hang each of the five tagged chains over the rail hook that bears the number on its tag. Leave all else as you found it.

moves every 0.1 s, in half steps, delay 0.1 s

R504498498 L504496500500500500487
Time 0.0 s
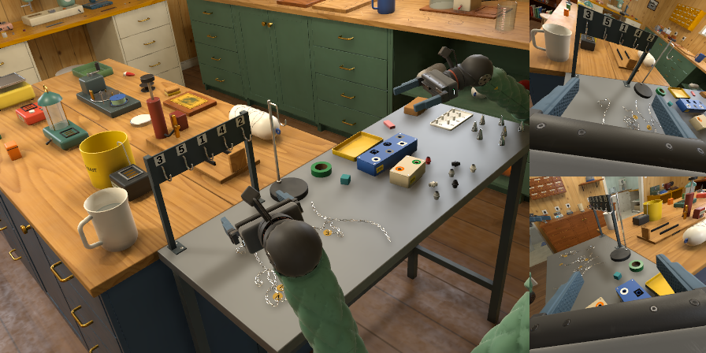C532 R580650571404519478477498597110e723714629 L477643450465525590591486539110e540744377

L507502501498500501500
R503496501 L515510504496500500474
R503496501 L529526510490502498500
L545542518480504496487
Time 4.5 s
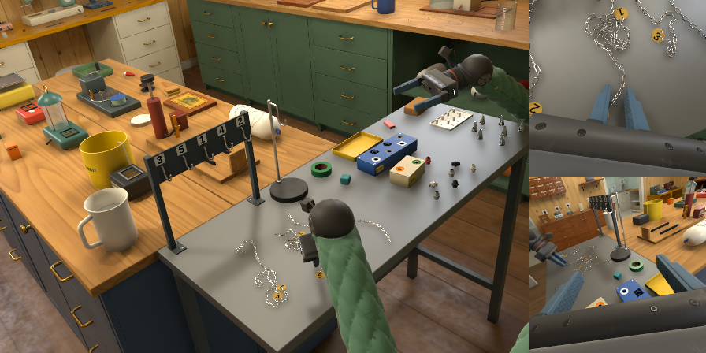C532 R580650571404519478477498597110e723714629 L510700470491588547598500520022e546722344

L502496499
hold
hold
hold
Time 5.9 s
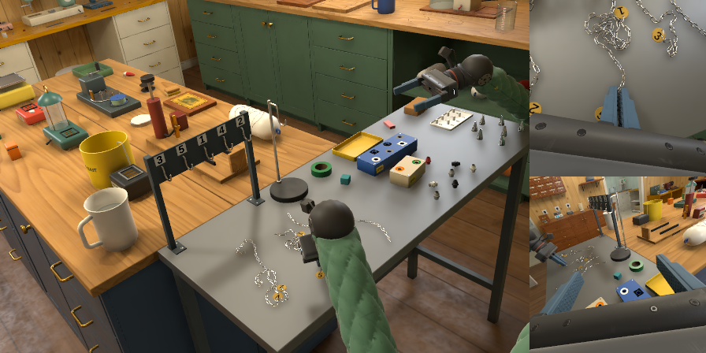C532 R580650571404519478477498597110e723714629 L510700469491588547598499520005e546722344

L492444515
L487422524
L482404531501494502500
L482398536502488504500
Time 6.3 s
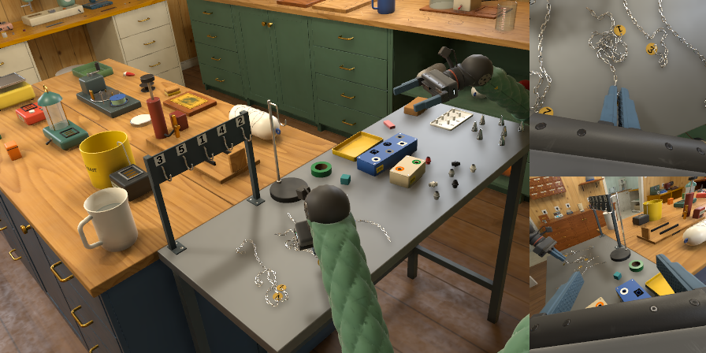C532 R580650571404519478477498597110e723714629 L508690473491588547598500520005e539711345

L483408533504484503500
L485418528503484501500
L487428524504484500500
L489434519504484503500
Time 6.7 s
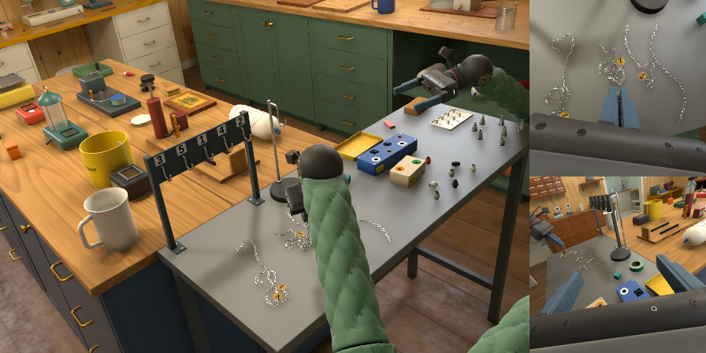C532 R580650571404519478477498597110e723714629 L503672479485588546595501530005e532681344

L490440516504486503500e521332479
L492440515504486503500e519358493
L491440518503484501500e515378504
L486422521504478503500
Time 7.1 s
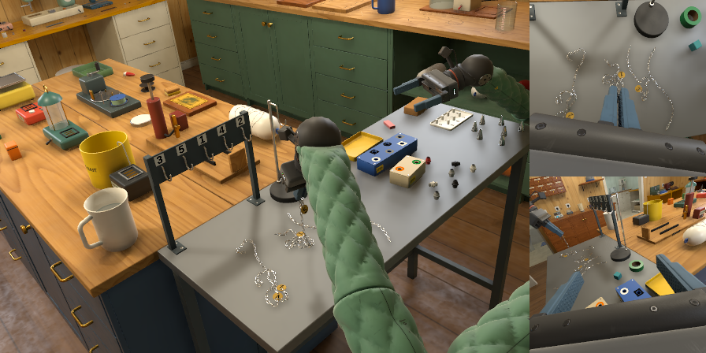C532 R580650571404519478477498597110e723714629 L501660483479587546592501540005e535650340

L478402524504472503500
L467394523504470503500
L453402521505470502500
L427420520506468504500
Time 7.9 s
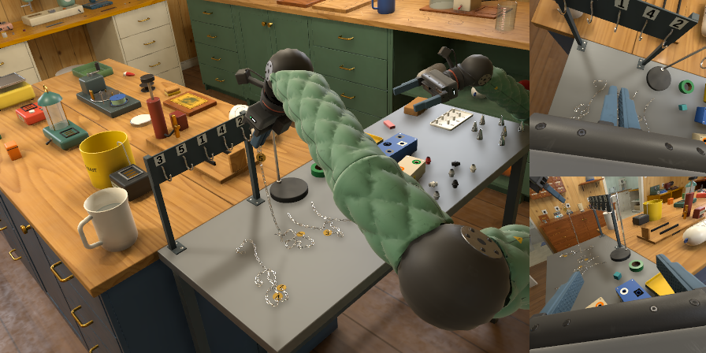C532 R580650571404519478477498597110e723714629 L475628492458583537567500575005e542601357

L400488532502478504500
L412492535502484504500
L423494538502488504500
L438498537
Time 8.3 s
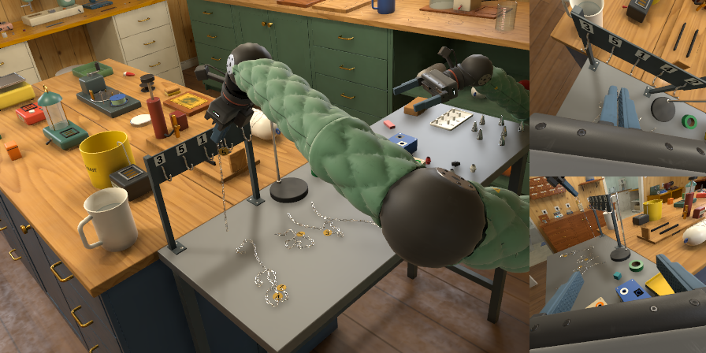C532 R580650571404519478477498597110e723714629 L456627498453582532556500583005e540593368

L450498534
L461498529e477498556
L474496524e479500548
L484496517
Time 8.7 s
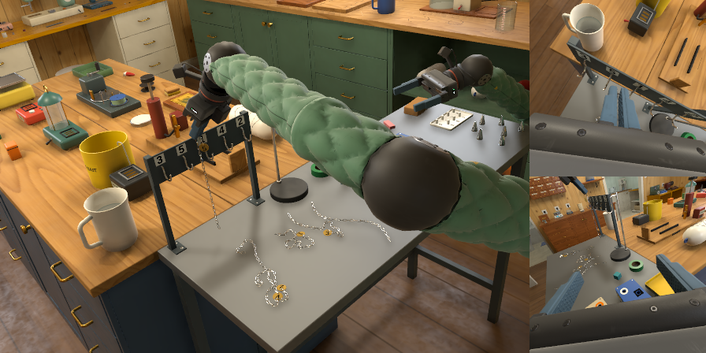C532 R580650571404519478477498597110e723713629 L444627506451582531554500584005e537590379

L495496512
L500496504
hold
hold
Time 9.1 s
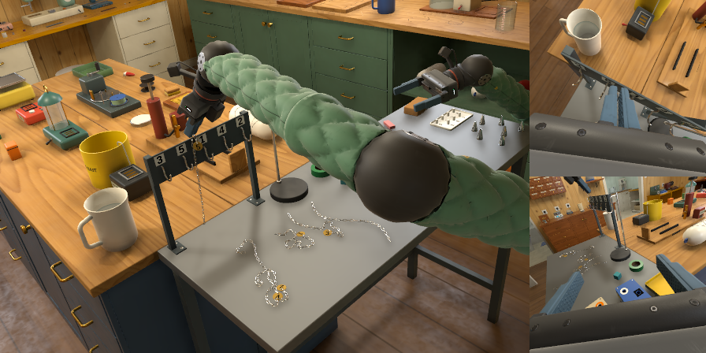C532 R580650571404519478477498597110e723713629 L442627508451582531554500584005e535590383

hold
hold
hold
hold
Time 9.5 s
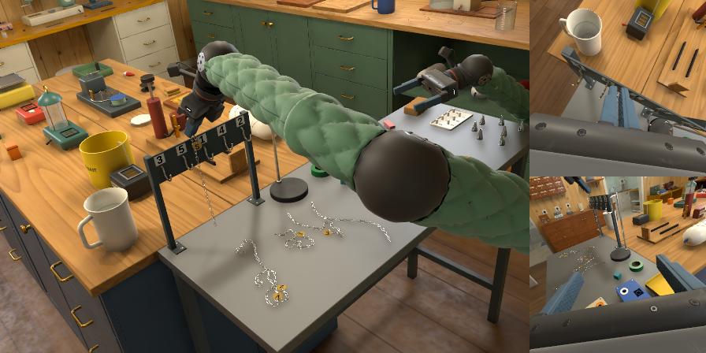C532 R580650571404519478477498597110e723713629 L442627508451582531554500584005e535590383

hold
hold
hold
hold
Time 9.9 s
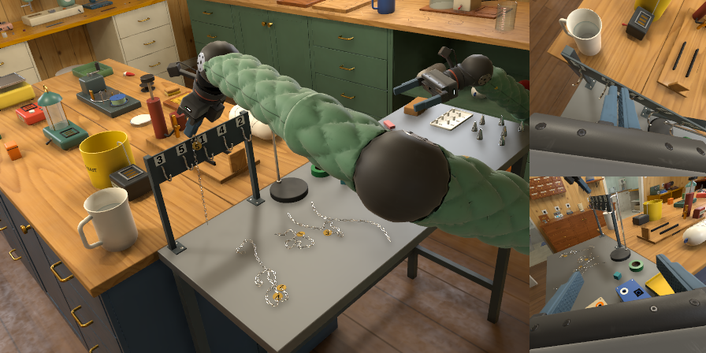C532 R580650571404519478477498597110e723713629 L442627508451582531554500584005e535590383

hold
hold
L504496498
hold
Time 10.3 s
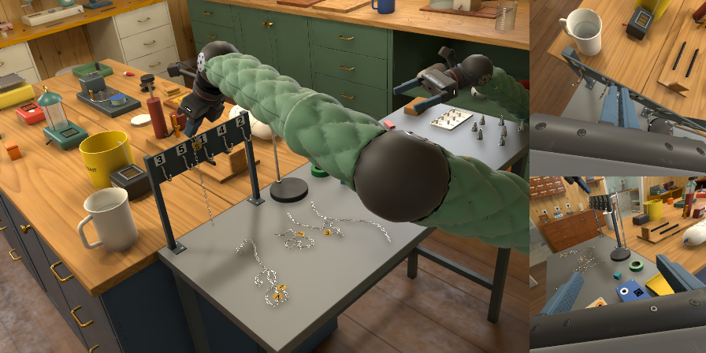C532 R580650571404519478477498597110e723713629 L442627508451582531554500584005e535590383

hold
hold
hold
hold
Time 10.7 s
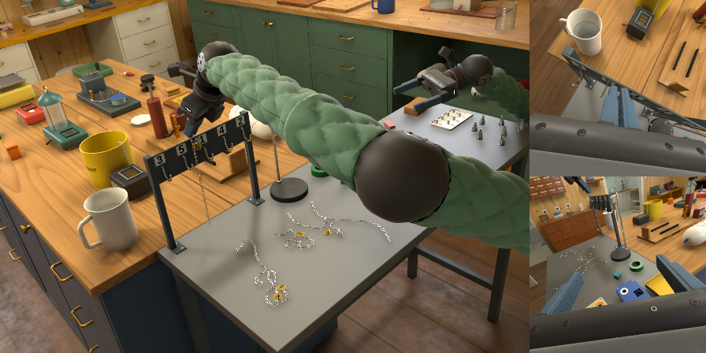C532 R580650571404519478477498597110e723713629 L442627508451582531554500584005e535590383

hold
hold
hold
hold
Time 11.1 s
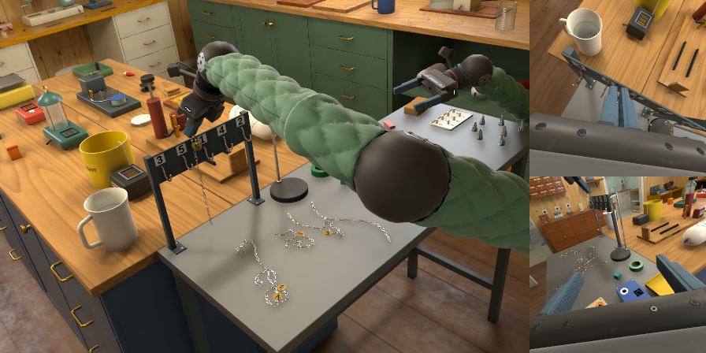C532 R580650571404519478477498597110e723713629 L442627508451582531554500584005e535590383

hold
hold
hold
hold
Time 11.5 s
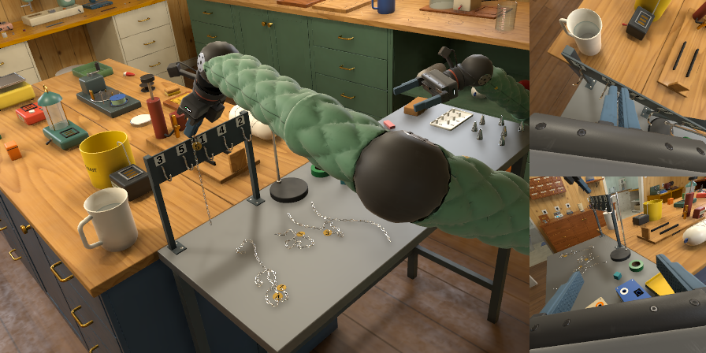C532 R580650571404519478477498597110e723713629 L442627508451582531554500584005e535590383

hold
hold
hold
hold
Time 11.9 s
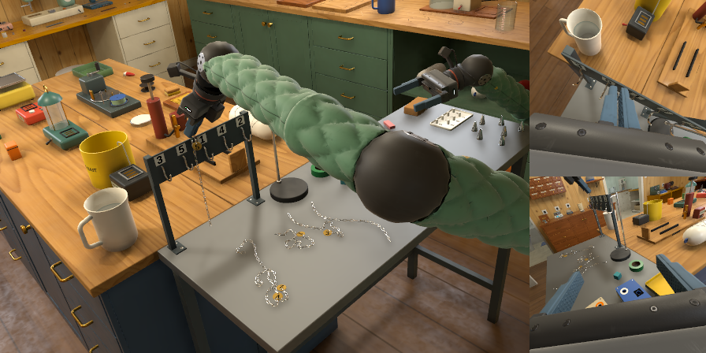C532 R580650571404519478477498597110e723713629 L442627508451582531554500584005e535590383

hold
hold
hold
hold
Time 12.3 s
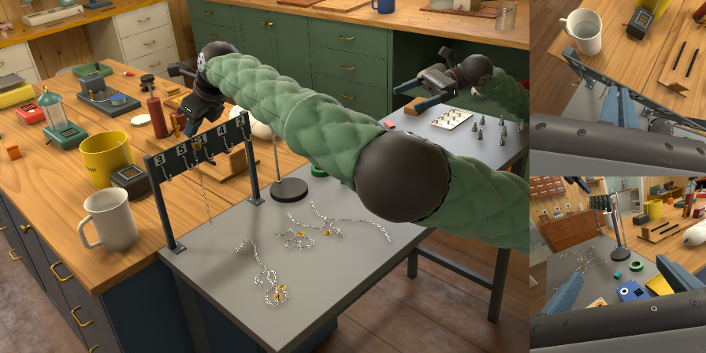C532 R580650571404519478477498597110e723713629 L442627508451582531554500584005e535590383

hold
hold
hold
hold
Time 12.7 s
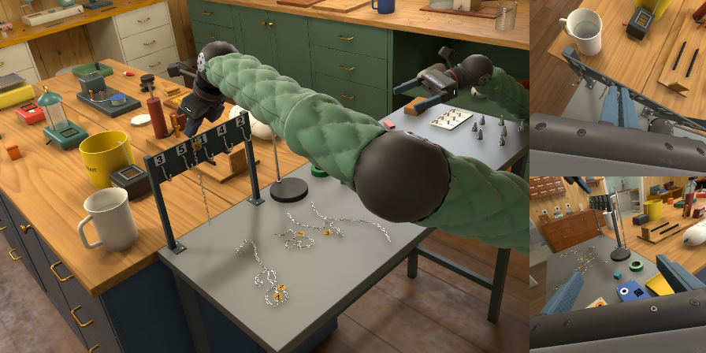C532 R580650571404519478477498597110e723713629 L442627508451582531554500584005e535590383

hold
hold
hold
hold
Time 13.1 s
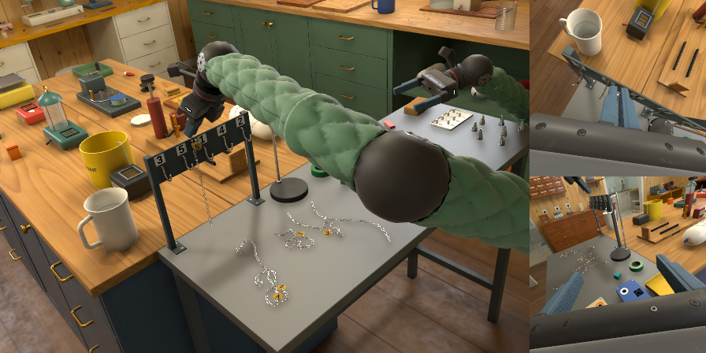C532 R580650571404519478477498597110e723713629 L442627508451582531554500584005e535590383

hold
hold
hold
hold
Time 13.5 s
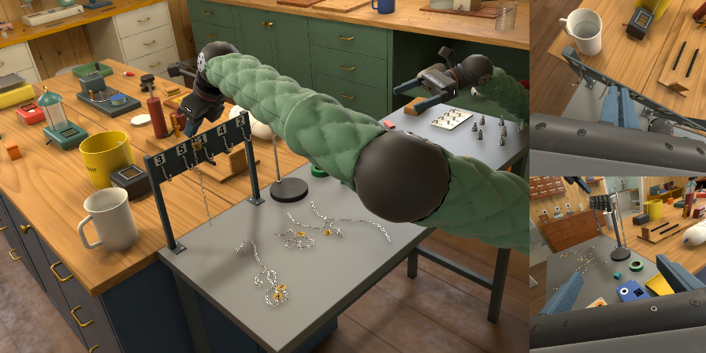C532 R580650571404519478477498597110e723713629 L442627508451582531554500584005e535590383

hold
hold
hold
hold
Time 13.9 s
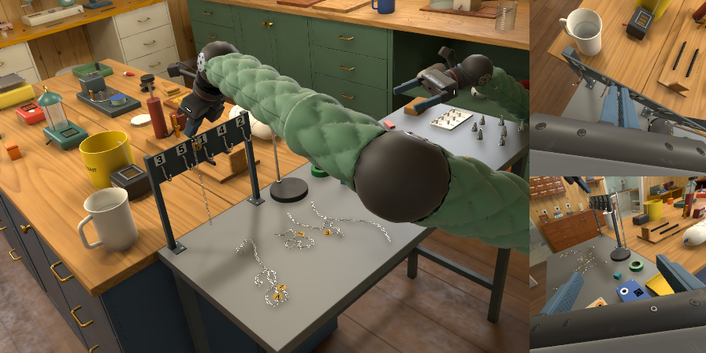C532 R580650571404519478477498597110e723713629 L442627508451582531554500584005e535590383

hold
hold
hold
hold
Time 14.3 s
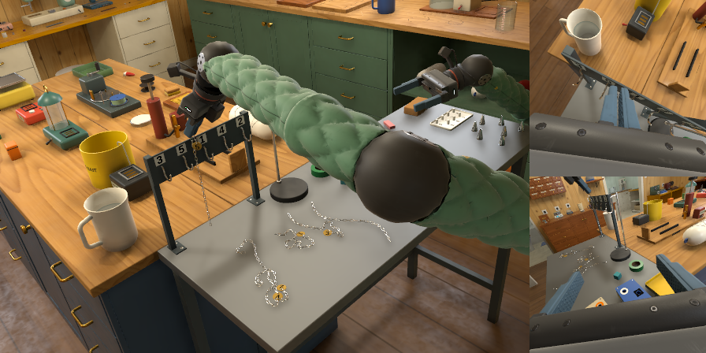C532 R580650571404519478477498597110e723713629 L442627508451582531554500584005e535590383

hold
hold
hold
hold
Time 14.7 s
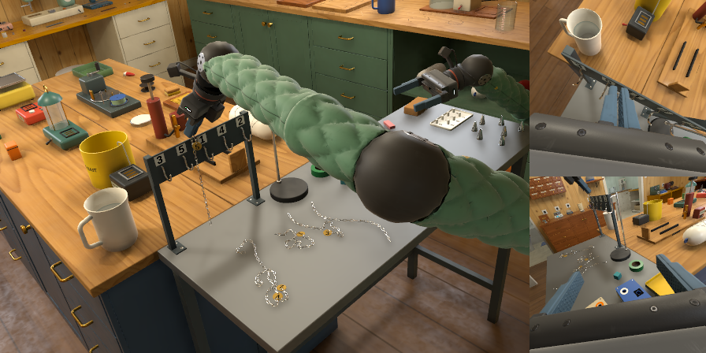C532 R580650571404519478477498597110e723713629 L442627508451582531554500584005e535590383

hold
hold
hold
hold
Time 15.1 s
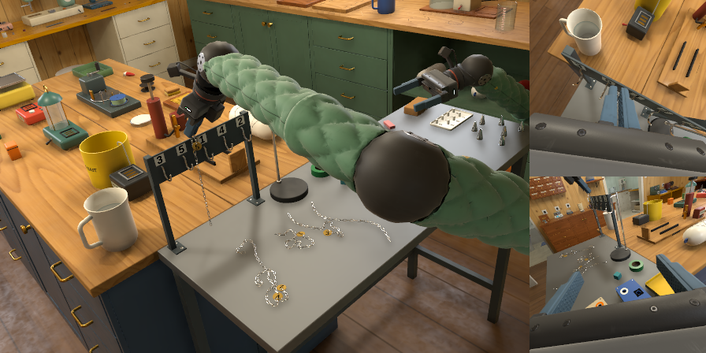C532 R580650571404519478477498597110e723713629 L442627508451582531554500584005e535590383

L499494494
L492494488
L478494478
L465498470
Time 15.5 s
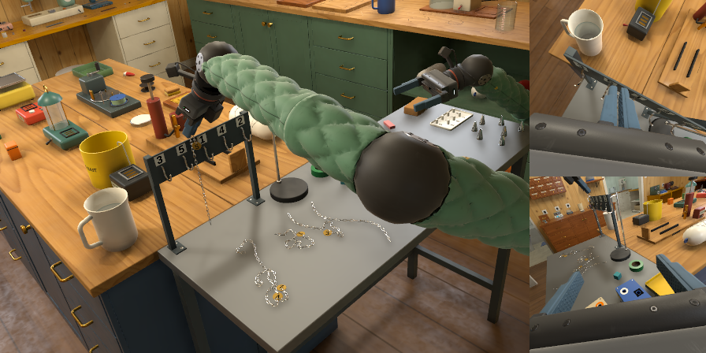C532 R580650571404519478477498597110e723713629 L441627507451582531554500584005e535590382

L457506459
L457514450
L472526440501498502500
L489538432e490548453
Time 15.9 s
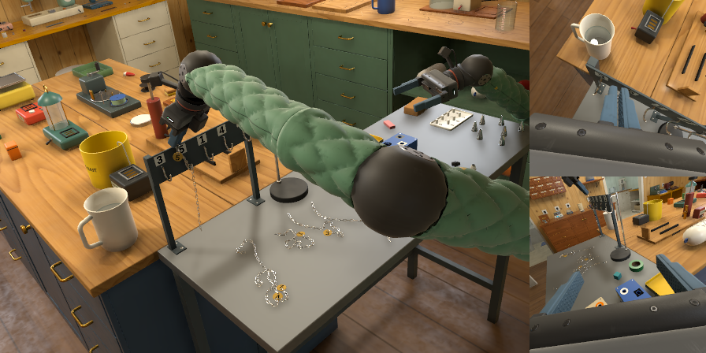C532 R580650571404519478477498597110e723713629 L431629498451582531554500584005e534596377

L514552435502500504500
L531560446502500504500
L542568468502500504500
L543576488502500504500
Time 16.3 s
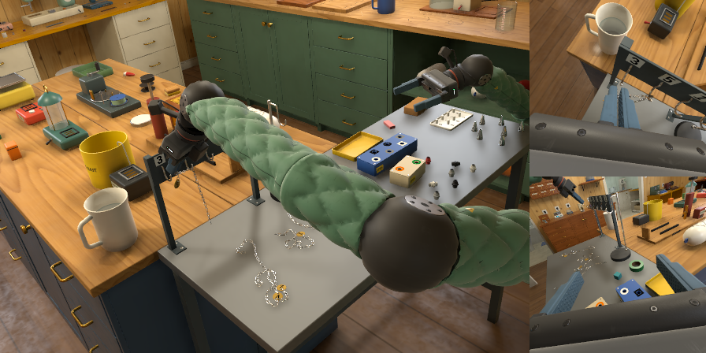C532 R580650571404519478477498597110e723713629 L433640486449580532554500584005e534605365

L535578512502500504500
L525572528504500503500
L514558538e481504529
L507538537502500504500
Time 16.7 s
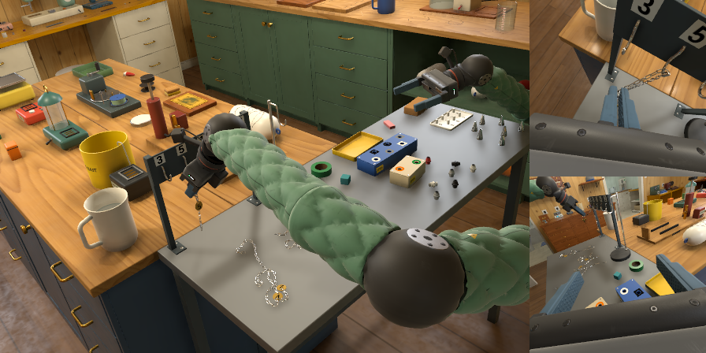C532 R580650571404519478477498597110e723714629 L440656488447578533554500584005e533611360

L503522530
L504510518501502502525
L504502507
hold
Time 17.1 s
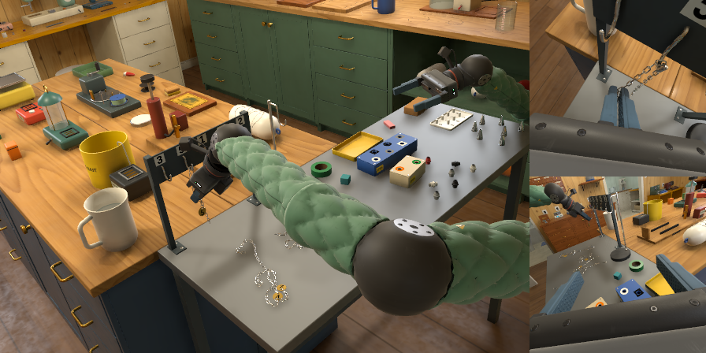C532 R580650571404519478477498597110e723713629 L440662494446577534554500584005e531611364

L502496499
hold
hold
hold
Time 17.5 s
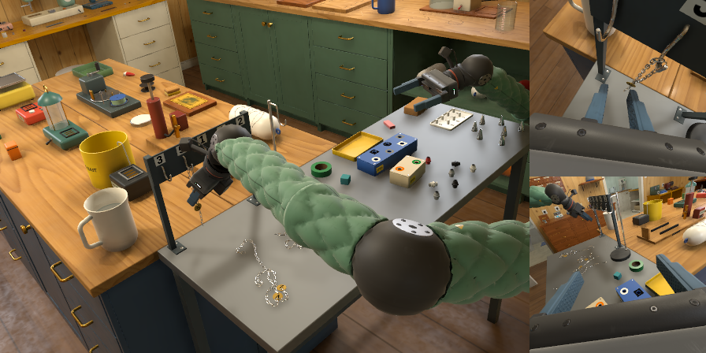C532 R580650571404519478477498597110e723713629 L440663494447577534554500584030e531611364

hold
L504496498
hold
hold
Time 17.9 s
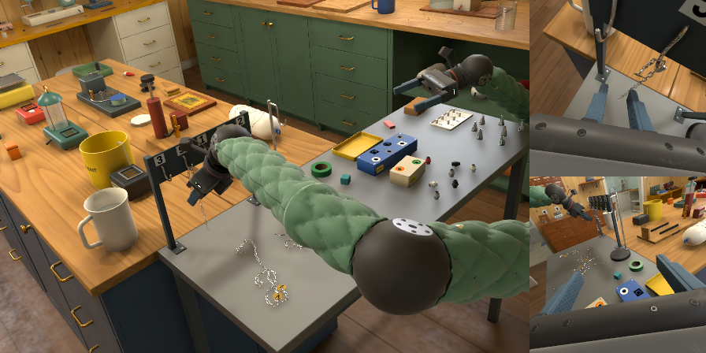C532 R580650571404519478477498597110e723713629 L440663494447577534554500584030e531611364

L512496492500500500503
L522498482499500498506
L539510467498504496500
L555522457496506497503
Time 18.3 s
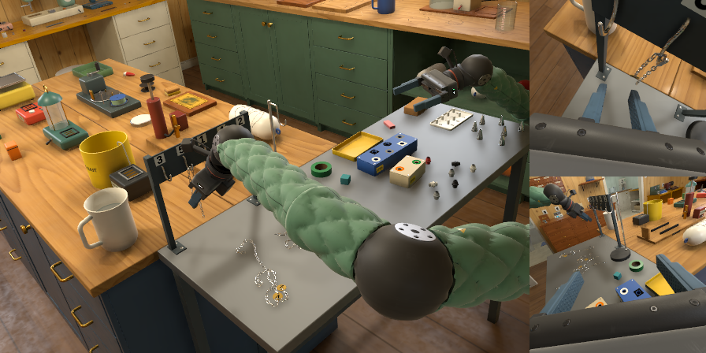C532 R580650571404519478477498597110e723713629 L442663493447578534554500584036e532612362

L569544455495510494500
L573560464494512492500
L570576474494512492500
L563582482494510492500
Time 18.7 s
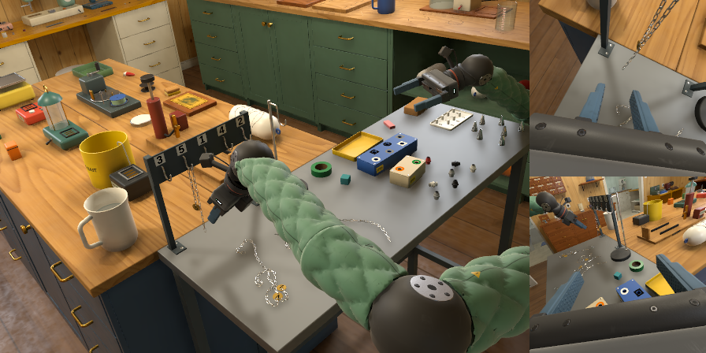C532 R580650571404519478477498597110e723713629 L454672485452580535560500580039e534625350

L547580490495508494500
L531570496496506496500e488534504
L514548502e489512510
L507530501499502498500e493496513
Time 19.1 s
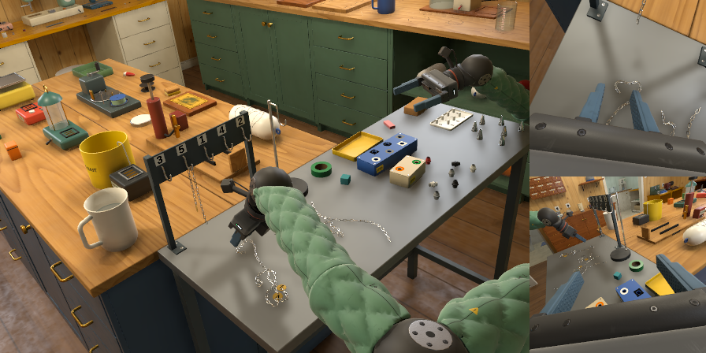C532 R580650571404519478477498597110e723714629 L464690483458584535564500576039e533638346

L503510501
L504500498
hold
hold
